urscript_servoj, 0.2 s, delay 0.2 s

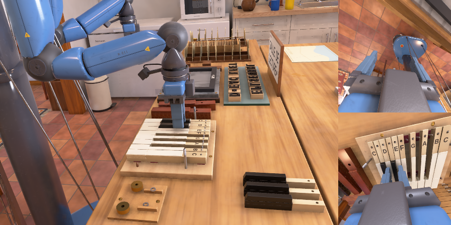R joints 10 -7 110 0 -102 11, 385 -269 938, 0 0 -100, -35 -94 0, 22. L joints 21 -17 131 0 -114 -21, 300 300 1010, 0 0 -100, 0 -100 0, 94. Torso joints 830. Base. Camera 267 -950 1294, 12 89 -43, 98 -17 -9
servoj([0.1755, -0.1277, 1.9122, 0.0046, -1.7827, 0.1834]) # right
rq_move(195) # right
servoj([0.3681, -0.2935, 2.2885, 0.0028, -1.9942, -0.3693]) # left
rq_move(0) # left
set_torso([0.830])
set_base([0.000, 0.000, 0.0000])

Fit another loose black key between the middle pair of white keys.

servoj([0.2611, -0.0433, 1.9290, 0.0051, -1.8866, 0.0985]) # right
rq_move(189) # right
servoj([0.3653, -0.2923, 2.2876, 0.0023, -1.9950, -0.3668]) # left
